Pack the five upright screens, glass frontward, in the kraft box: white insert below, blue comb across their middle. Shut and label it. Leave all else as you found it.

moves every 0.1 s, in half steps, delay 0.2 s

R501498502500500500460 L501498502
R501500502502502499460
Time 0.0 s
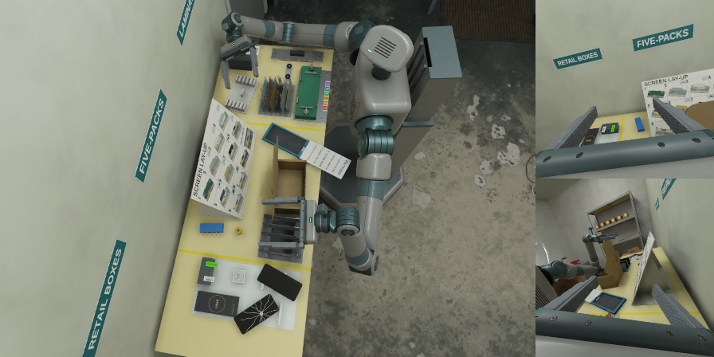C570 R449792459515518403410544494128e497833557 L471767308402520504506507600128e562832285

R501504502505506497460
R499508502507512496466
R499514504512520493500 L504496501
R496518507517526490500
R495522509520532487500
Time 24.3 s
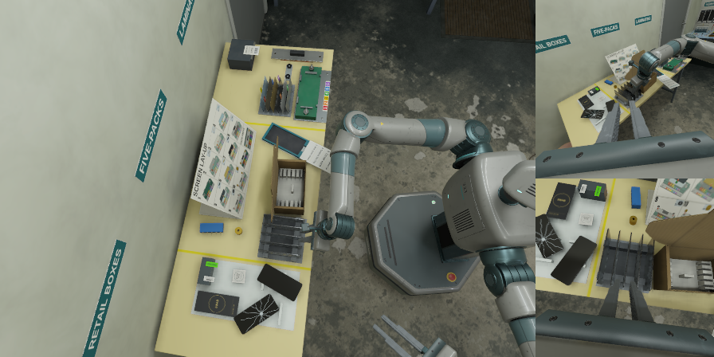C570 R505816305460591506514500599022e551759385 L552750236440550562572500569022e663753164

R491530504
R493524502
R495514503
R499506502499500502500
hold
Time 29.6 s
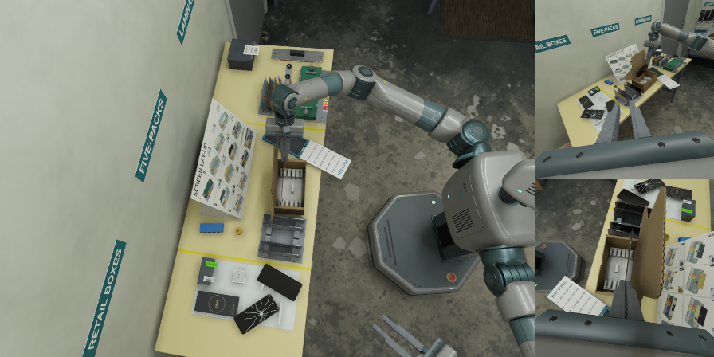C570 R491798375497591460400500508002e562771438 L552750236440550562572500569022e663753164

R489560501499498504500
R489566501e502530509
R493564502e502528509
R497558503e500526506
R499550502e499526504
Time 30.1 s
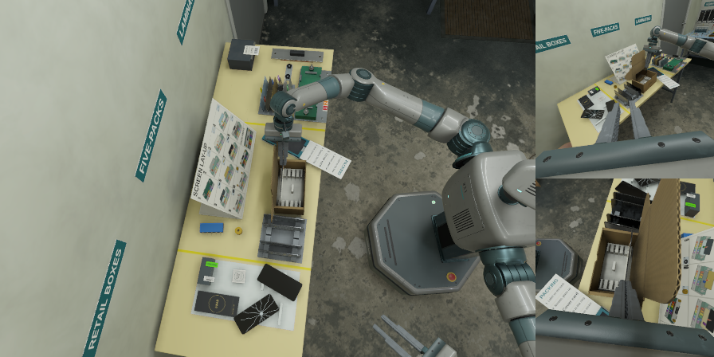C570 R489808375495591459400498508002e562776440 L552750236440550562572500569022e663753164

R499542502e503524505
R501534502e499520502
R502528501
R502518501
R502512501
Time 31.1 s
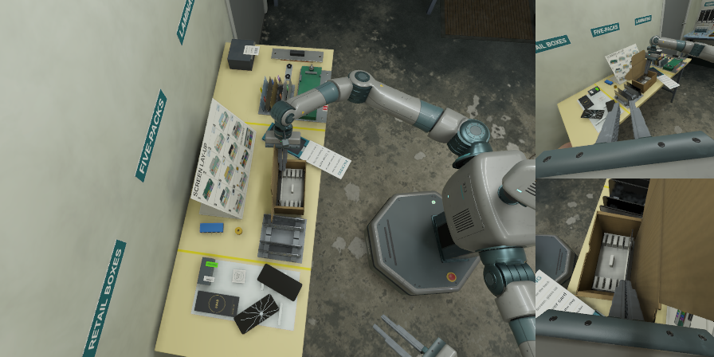C570 R488822375495591459400498508002e563783442 L552750236440550562572500569022e663753164

hold
R502498501502500501510
R502498501502500501506
R504492501
R503484503
R504472501500502500500
R506460500498504499500
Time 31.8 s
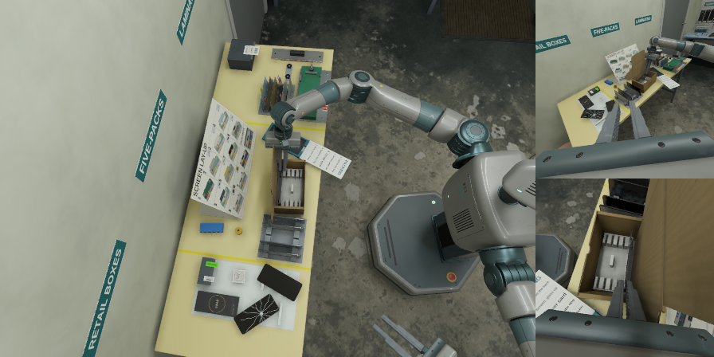C570 R488822375495592460400498508006e563782442 L552750236440550562572500569022e663753164

R511454497498508499500
R518454495499516502500
R526460491500524500500
R532472488500534500500
R537482486498540499500
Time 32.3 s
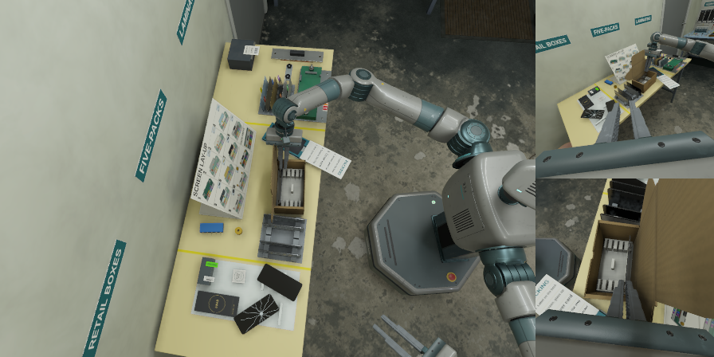C570 R489815374493591460401498512006e564779442 L552750236440550562572500569022e663753164

R542490485498546499500
R544494483498548499500
R544494483498548499500
R544496483498548499500
R545496482498548499500
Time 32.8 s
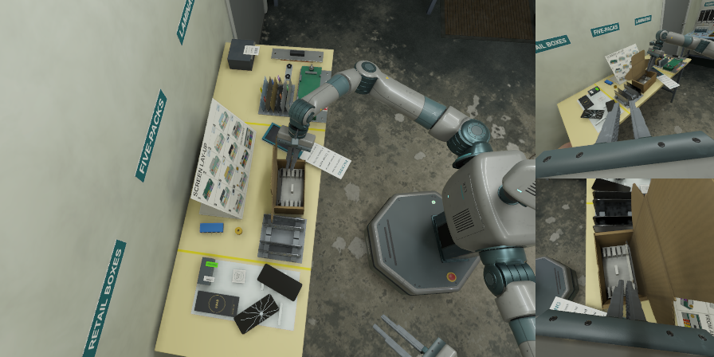C570 R496811371482591463408498539006e568778449 L552750236440550562572500569022e663753164

R544496483500550500500
R546496484500550500500
R545496482498550499500
R542496477498550499500
R536494462498548499500
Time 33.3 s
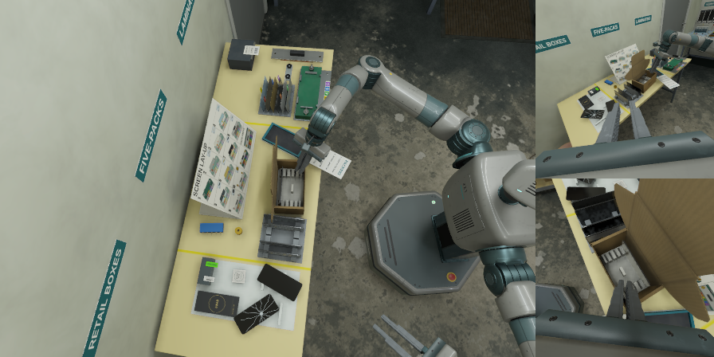C570 R505810367470591472427498569006e572776453 L552750236440550562572500569022e663753164

R527494448498548499500
R518494428499550498500
R509496409499550498500e442466403
R505494395500550500500
R500494390500550500500
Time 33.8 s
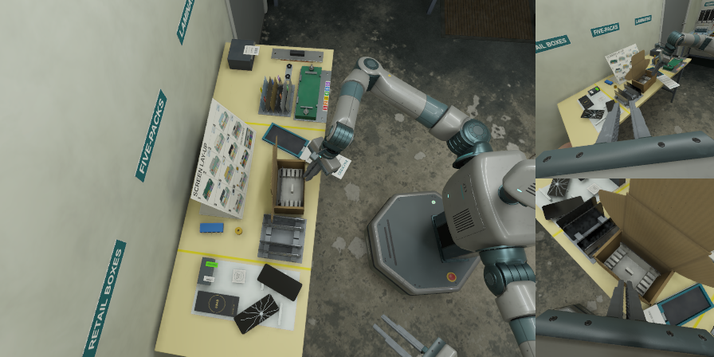C570 R512810359462591482455499589006e567772446 L552750236440550562572500569022e663753164

R499498387500548500500
R494508390500548500500
R491518400499546502516
R489526416499542502500
R490528435498536501500
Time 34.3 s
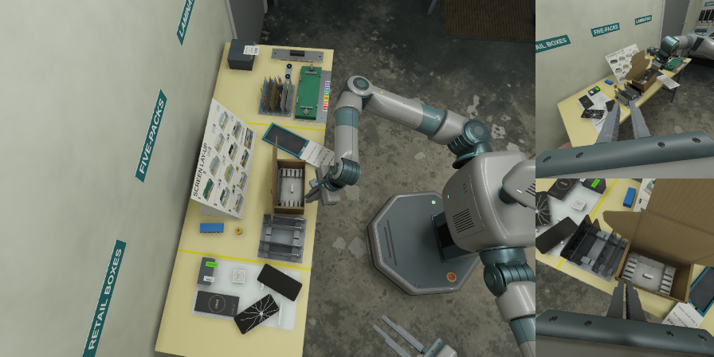C570 R511810336460591497489499599006e555765420 L552750236440550562572500569022e663753164

R490526454498526501500
R491520473498518501500
R496512486
R497504495500504500500
hold
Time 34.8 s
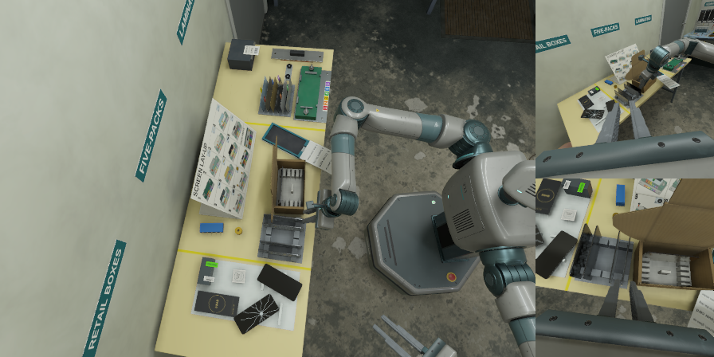C570 R509815323460591506513499599022e550766402 L552750236440550562572500569022e663753164

hold
hold
hold
R499506502
R495514503
R491524504
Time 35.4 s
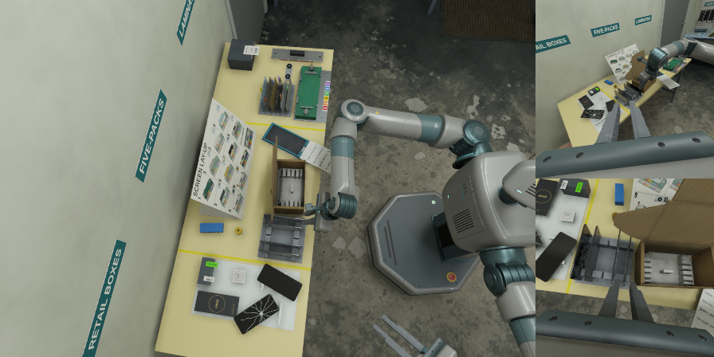C570 R508816322460591507515499599022e550766400 L552750236440550562572500569022e663753164

R488530505
R488532505498500501500
R491526504
R495516503
hold
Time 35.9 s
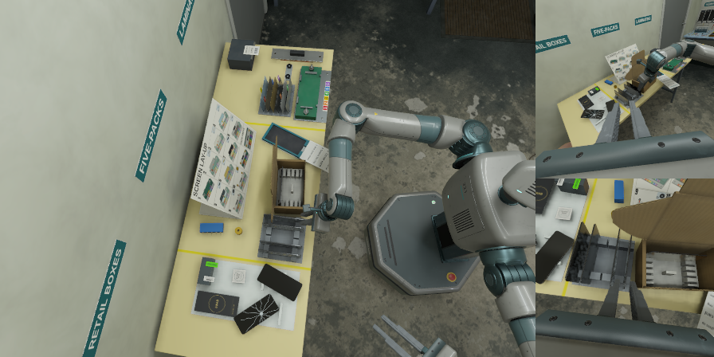C570 R506821322460591506515500599022e550769401 L552750236440550562572500569022e663753164

hold
R501498502500500500478
hold
R501498502
hold
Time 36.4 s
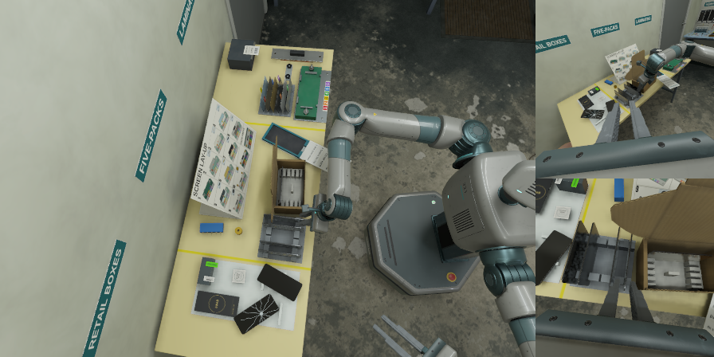C570 R505823322459591506515500599011e549771401 L552750236440550562572500569022e663753164

hold
R508496500
R519496499
R532492497
R545490494
R556486493
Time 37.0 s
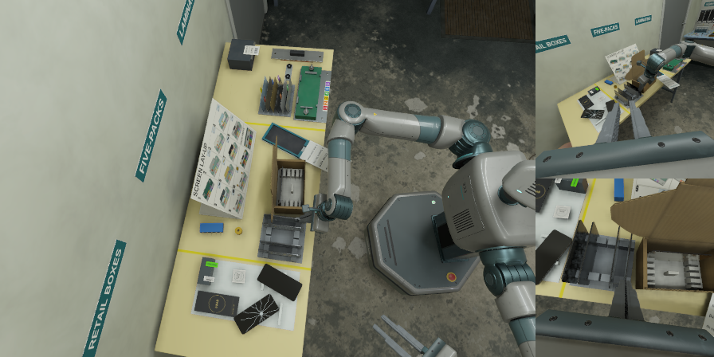C570 R506823322459591506515500599002e549771401 L552750236440550562572500569022e663753164

R565480491
R565468491e505462495
R558452494e512434495
R547436497500498500500e516424496
R534424499501494498500
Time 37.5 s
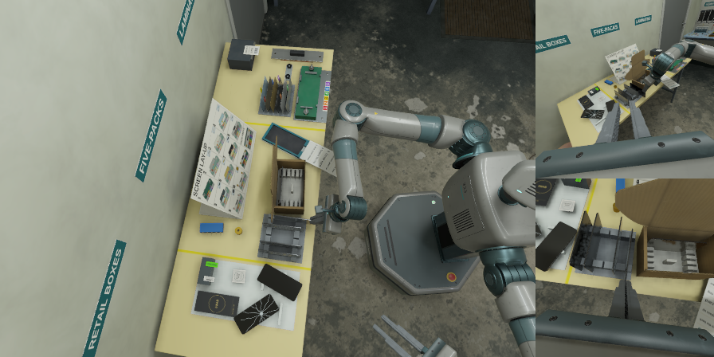C570 R517820320459591506515500599002e550768401 L552750236440550562572500569022e663753164

R522422504501488498500
R510426509500480500500
R502444515500470500500
R496458520500462500500
R490472528500456500500
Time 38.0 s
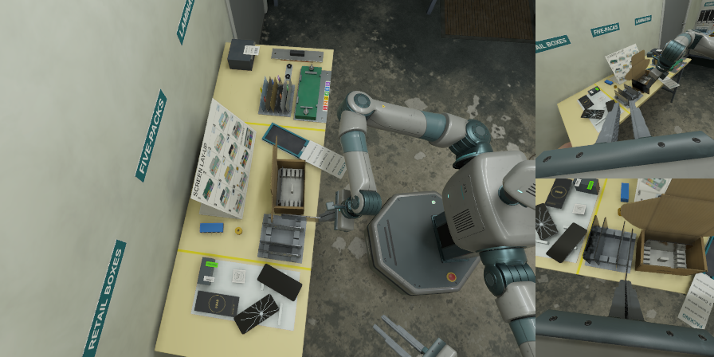C570 R524806320459591504509500600002e553755402 L552750236440550562572500569022e663753164

R486478534500454500500
R480480540500452500500
R476480547500452500500
R472478554500452500500
R471478558498450499500
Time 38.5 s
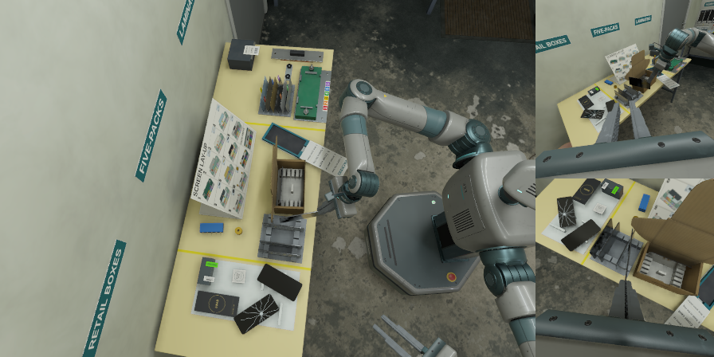C570 R521800325460591492479500598002e555755414 L552750236440550562572500569022e663753164

R470476560499450502500
R470476560499450502500
R470476560499452502500
R470476560500452500500
R470476560500450500500
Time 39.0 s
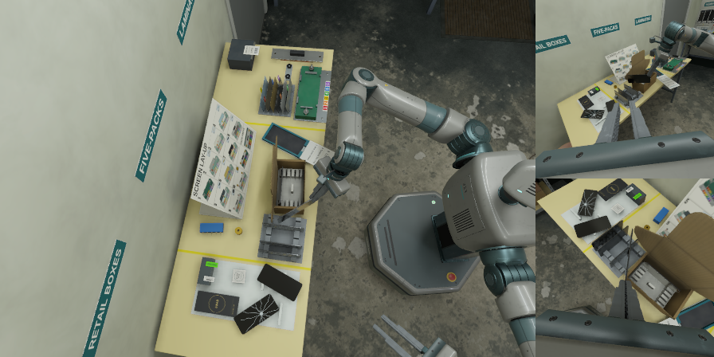C570 R515795336465591478446500584002e560760429 L552750236440550562572500569022e663753164

R472478561500450500500
R472478561499450502500
R472480563499450502500
R467486565499452502500
R461496570502452501500
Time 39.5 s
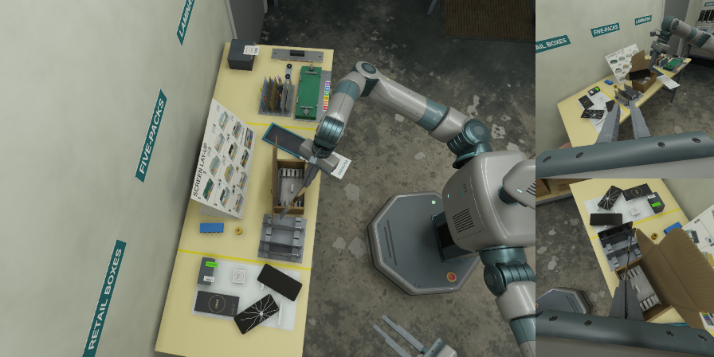C570 R509791348475591468420500561002e563765438 L552750236440550562572500569022e663753164

R456512575502452501500
R450524579502452501500
R450532579499454502500
R453536572499460502500
R463530558499470502500
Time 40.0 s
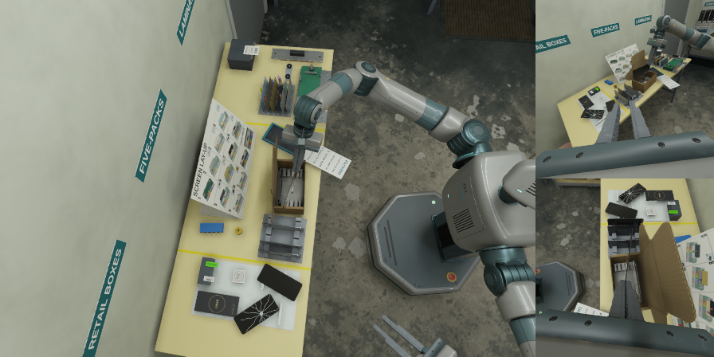C570 R500791363488591461405500530002e564768440 L552750236440550562572500569022e663753164

R474522540502480501500
R485514525502488501500
R492508514502492501500
hold
hold
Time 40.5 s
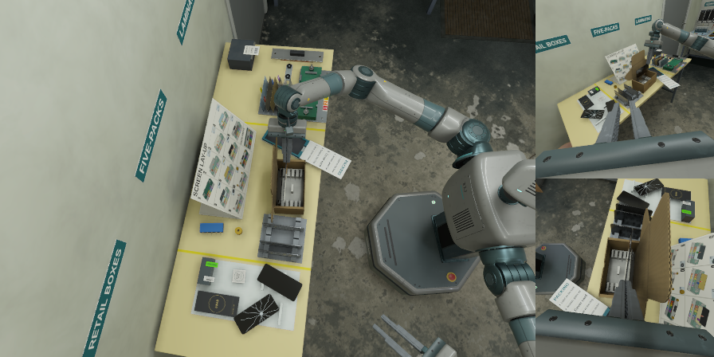C570 R492797374496591459400500509002e562771439 L552750236440550562572500569022e663753164

hold
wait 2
R501506502
R501518502
R503534503
R503548503498498501500
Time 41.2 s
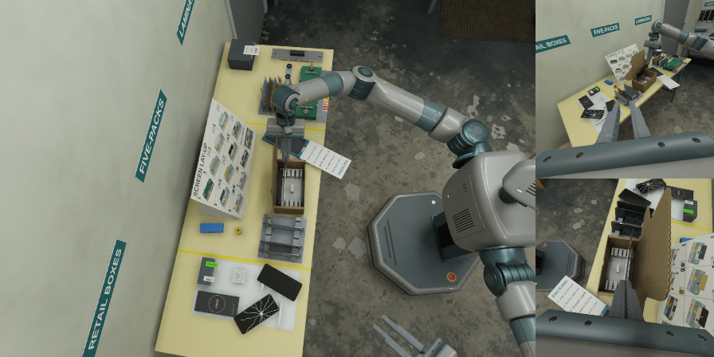C570 R492798374497592460400500507002e562772438 L552750236440550562572500569022e663753164

R503560503
R501566502
R502562501
R502556501
R502548501e504522507
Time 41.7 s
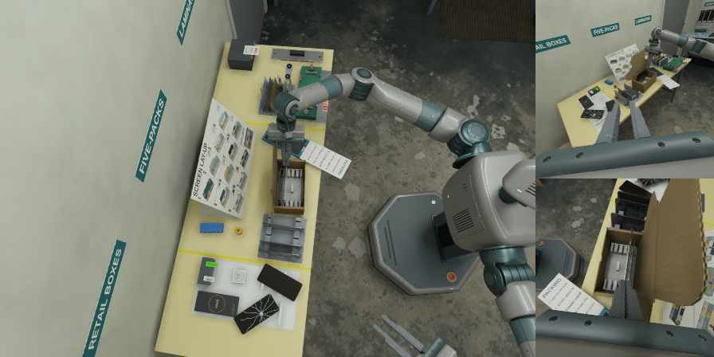C570 R492809375497591459400499507002e563778441 L552750236440550562572500569022e663753164

R502542501
R501534502
R502526501
R501520502
R504514501
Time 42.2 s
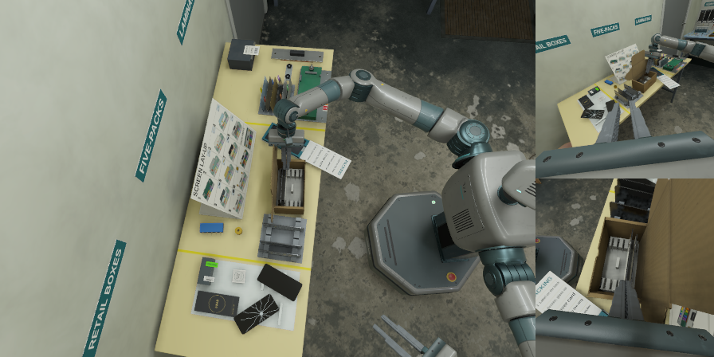C570 R492819375497591459400499507002e564783443 L552750236440550562572500569022e663753164

hold
hold
hold
hold
R501498502500500500510
R501498502500500500506
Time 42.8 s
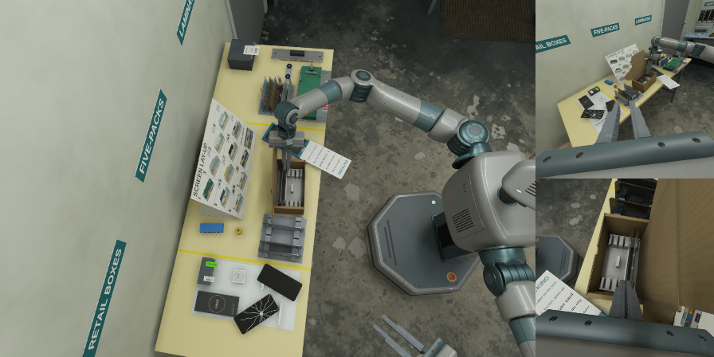C570 R492821375497591459400499507002e564784444 L552750236440550562572500569022e663753164

Le501488502
Le509476507
L503498503e516466511
Le521460514
Le524452519
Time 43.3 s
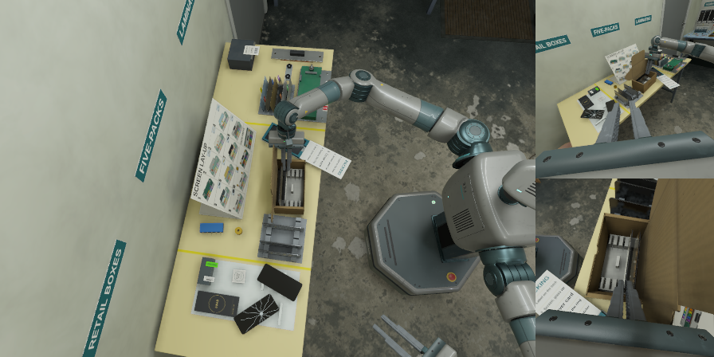C570 R492821375497591459400499507006e564784444 L552750236440550562572500569022e663752164

Le523448521
Le524446524
R502496501 L502502501e519456520
R502488501 L502516501e512480510
R502476501 L500536500501500502500e505510497
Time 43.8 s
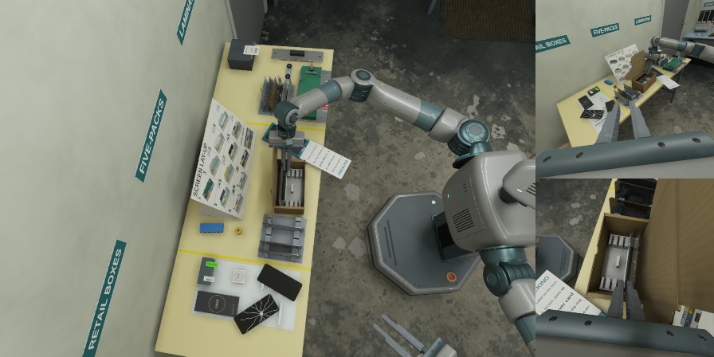C570 R492821375497591459400499507006e564784444 L552750237440550562572500569022e669743167

R504462501499502502500 L501560498503500503500e501540484
R511452505498504501500 L499584498503500503500
R524442511493508504500 L499604498505500504500
R538440519486512504500 L499620498505500505500
R552440527479518507500 L500628500505500505500
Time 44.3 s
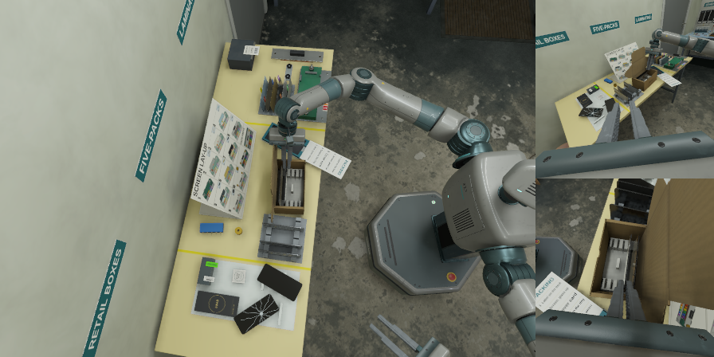C570 R493815375496591458400499508006e565782444 L551760236439548563572500569022e671746166

R565444535474522509500 L500630500505500505500
R576446540470524510500 L499632502505500505500
R583448544468526510500 L497630503505500504500
R585448545468528510500 L490622506
R583450544468528510500 L480608513500498500500
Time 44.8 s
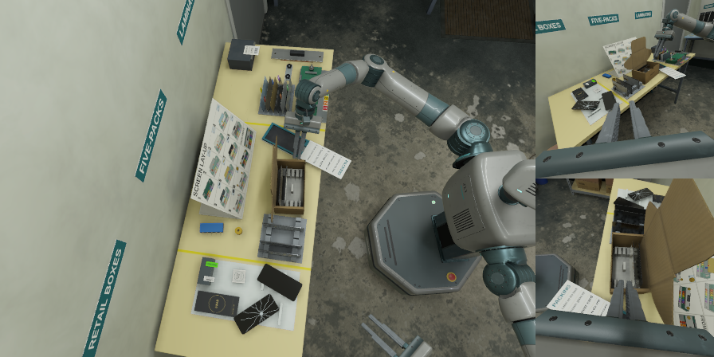C570 R504804381483583446403495522006e577782459 L550787235437542565572501569022e672765161

R582452542468526510500 L466582526497496497500e446580487
R578454541470524510500 L455560535495494495500
R570458539473522509500 L443534540494492492500e392666498
R563462535475520507500 L434516542492490491500
R560464532477520506500 L427502546490490491500
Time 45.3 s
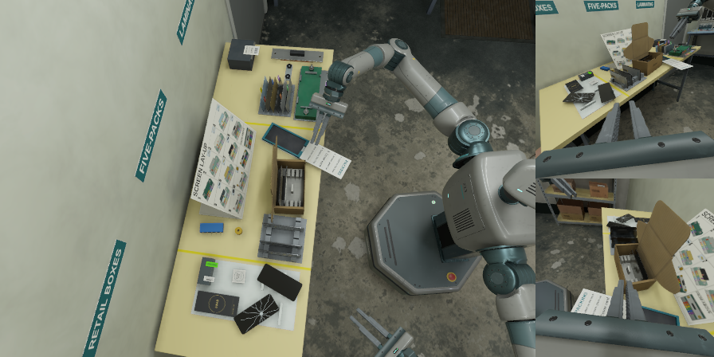C570 R520794390466568435409495542006e601785479 L544806240437543564571500570022e665778159

R557464533477520508500 L420498556489488488500
R557464533477518508500 L412498567487486486500
R550468529479516507500 L415500573485482481500
R538476521484512504500 L422502576485478479500
R523486513 L434506573484474475500
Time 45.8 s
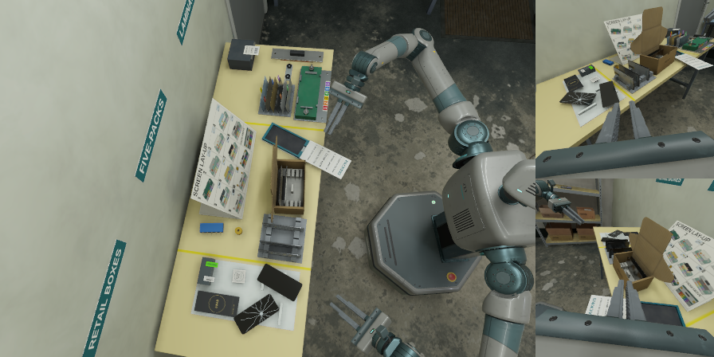C570 R532787397453555431417498555006e625785489 L528808251437553556566499575022e635808165

R513492506 L444512571485470473500
L453514570485468471500
L459516570483466470500e368462591
R504498501499500502500 L464516569483466470500e377452596
L466516567484466468500
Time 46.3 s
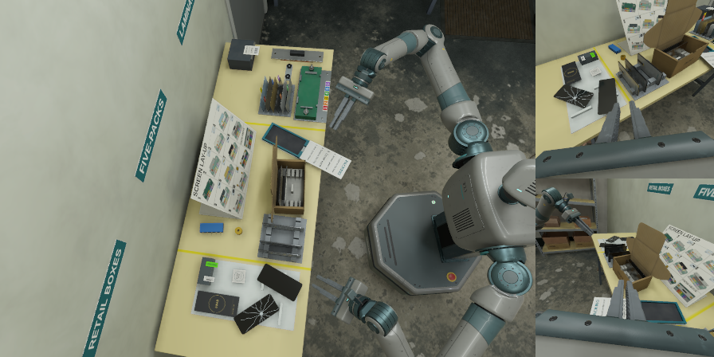C570 R536785399449550430419500559006e635783491 L515810266440570538550496586022e601810182

L466516567486466469500
L467516565486468469500
L470514562487470473500e419450602
L474512553488474476500e436442588
R503496497 L482508541490480483500e454442566
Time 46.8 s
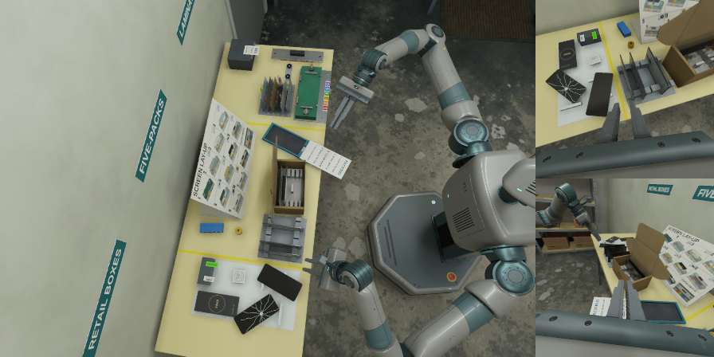C570 R536785399449550430419500559006e636783491 L507814281451585517528497596022e577801203

L488506528493484488500e470456546
L494502515496490493500e485464523
L498500508e492476512
Le500486500
Re496500499
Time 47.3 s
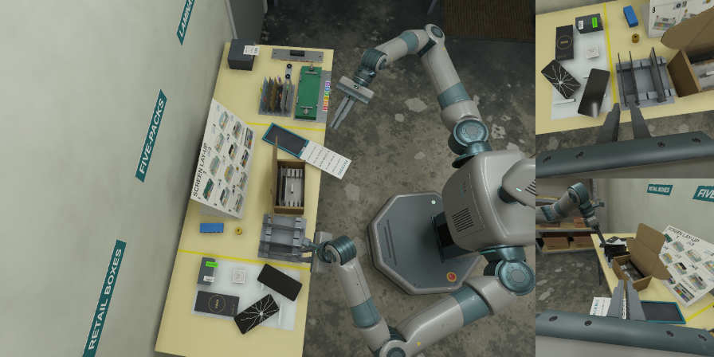C570 R536785399449550430419500559006e635783491 L504816288459591505515501599022e567791216

hold
hold
hold
hold
hold
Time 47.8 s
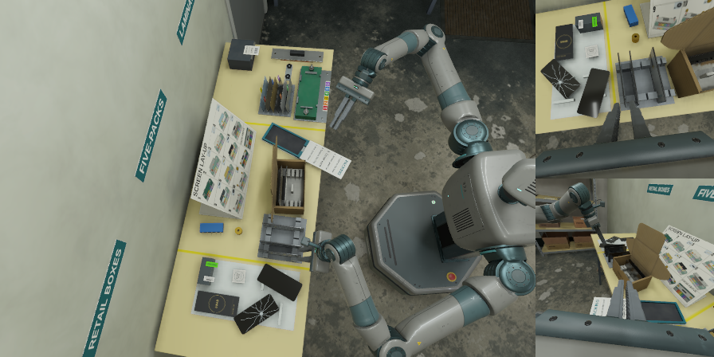C570 R536785399449550430419500559006e636783491 L504816288460591505515501599022e567789216

hold
hold
R501498496 L503498497
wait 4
L498504499
L494512498
L490524499
L487532501
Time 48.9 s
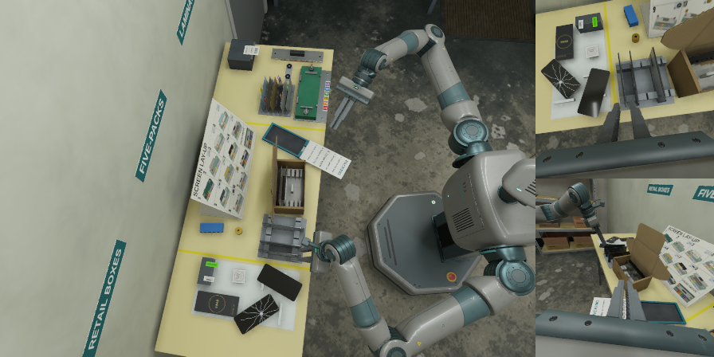C570 R536785399449550430419500559006e635783491 L504816288460591505515501599022e567789216

L487532501
L490526499
L494516500502500501500
hold
hold
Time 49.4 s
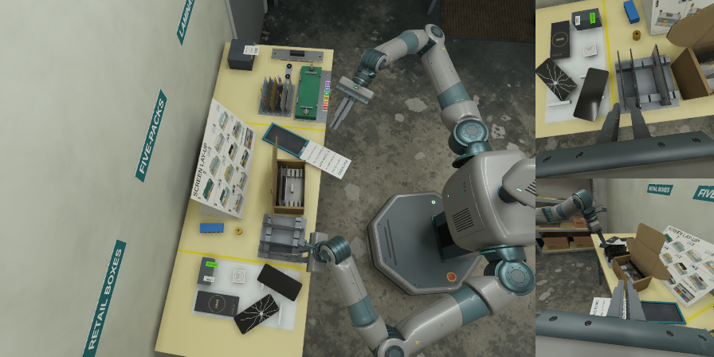C570 R536785399449550430419500559006e635783491 L501822288460591505515501599022e567792217

L502498499500500500478
hold
hold
hold
hold
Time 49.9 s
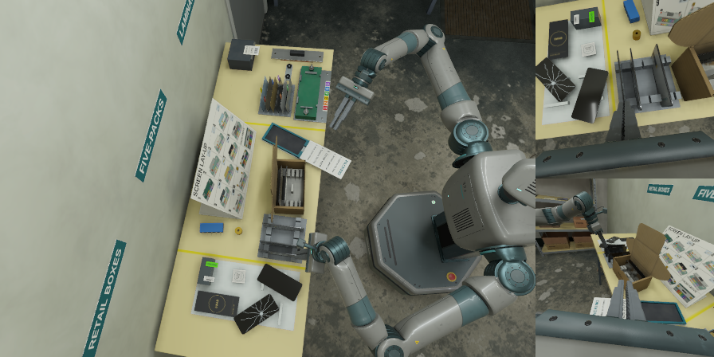C570 R536785399449550430419500559006e635783491 L500823289460591506515500599002e567793217

L502490499
L503480497
L503462497
L505444497
L509424496500502500500e495444503
L513410498500506500500e501422498
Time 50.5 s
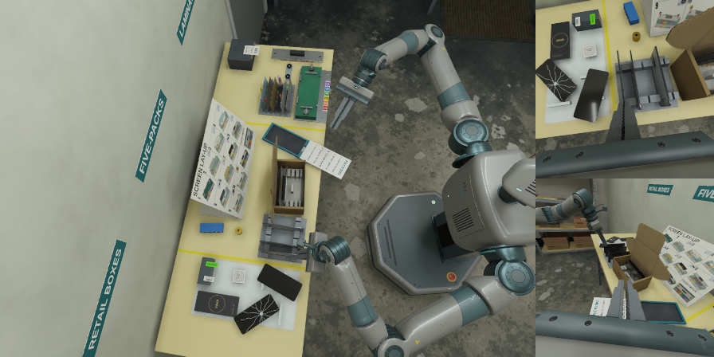C570 R536785399449550430419500559006e635783491 L501819289460591506515500599002e567792217

Re494502498 L516400496500512500500e507414491
L518398497500520500500
L520402497500530500500
L520406497502538501500
R503496497 L520410497502544501500e516442486
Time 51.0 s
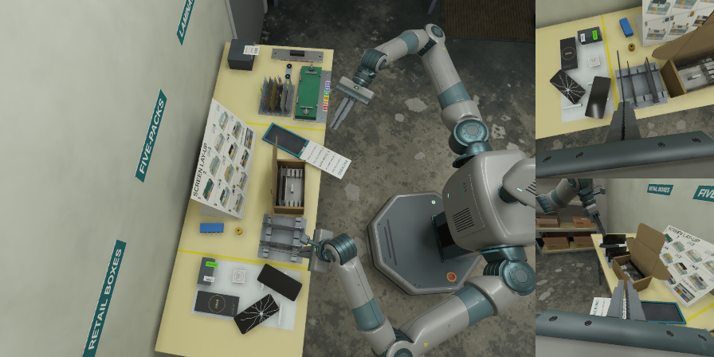C570 R536785399449550430419500559006e635783491 L503801288461591509522500597002e568778216

L518414497502546501500e515440490
L516418502500548500500e514446494
L514424508500548500500e504460507
L512432518500548500500
L508442529500548500500
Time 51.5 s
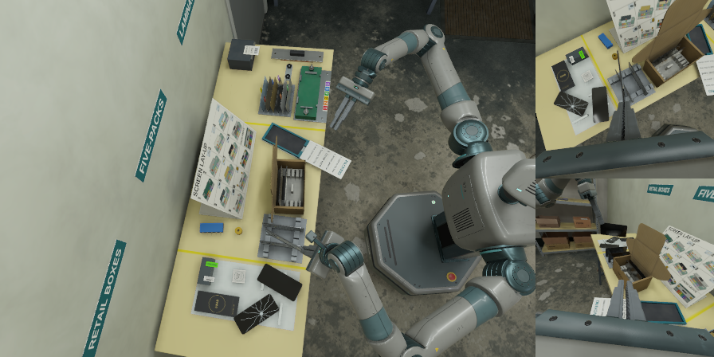C570 R536785399449550430419500559006e635783491 L506783288466591521551500586002e570766214

L502460544502548501500
L497476555502550501500
L489496570501550502500
L483514581499548502500
L478534592499548502500
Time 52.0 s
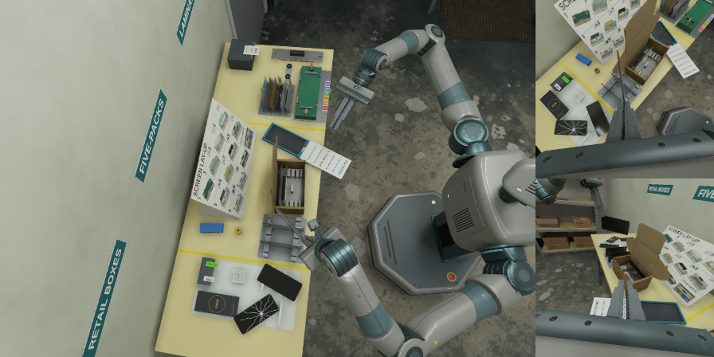C570 R536785399449550430419500559006e635783491 L507774296475591532578499563002e568761220

L474548599500548500500
L471558602502548501500
L470562604502548501500
L470562604501548502500
L471562602501548502500
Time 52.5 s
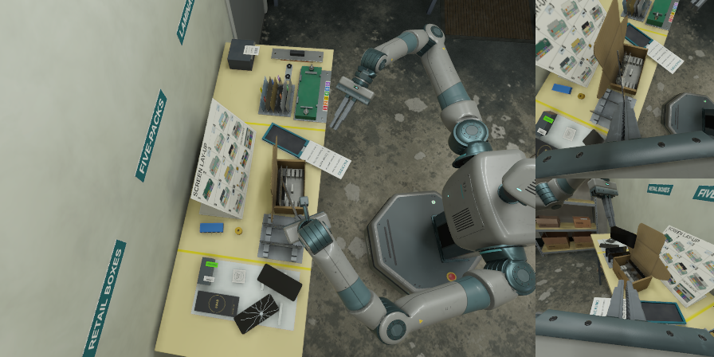C570 R536785399449550430419500559006e635783491 L501782316488592538595499532002e561764236

L473556594501544502500
L478550583501538502500
L484538562499528502500
L490526543499520502500
L495512524499512502500
